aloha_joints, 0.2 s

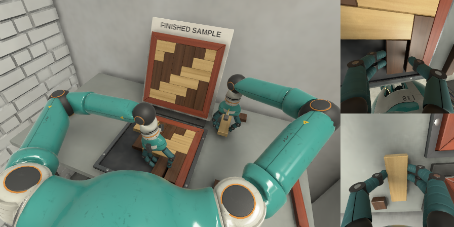R joints 123 78 -104 94 107 -75 -35, 541 -315 33, 0 0 -100, 31 95 0, 39, tips 0 -29 145, 12 27 146, -12 28 146. L joints 107 40 -67 124 -88 81 -1, 323 -46 37, -7 -23 -97, -30 -92 24, 48, tips 0 33 145, 12 -32 147, -12 -32 147. Torso joints 402. Base. Camera -117 -88 680, 75 3 -66, 6 -100 3
[1.862, 0.695, -1.165, 2.160, -1.537, 1.422, -0.017, 0.38, 0.000, 0.033, 0.145, 0.012, -0.032, 0.147, -0.012, -0.032, 0.147, 2.153, 1.367, -1.817, 1.636, 1.866, -1.307, -0.616, 0.31, 0.000, -0.029, 0.145, 0.012, 0.027, 0.146, -0.012, 0.028, 0.146, 0.402, 0.000, 0.000, 0.000]

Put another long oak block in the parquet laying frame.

[1.869, 0.663, -1.174, 2.146, -1.547, 1.421, 0.001, 0.38, 0.000, 0.033, 0.145, 0.012, -0.032, 0.147, -0.012, -0.032, 0.147, 2.179, 1.375, -1.814, 1.634, 1.878, -1.334, -0.621, 0.19, 0.000, -0.010, 0.139, 0.012, 0.013, 0.142, -0.012, 0.013, 0.142, 0.402, 0.000, 0.000, 0.000]
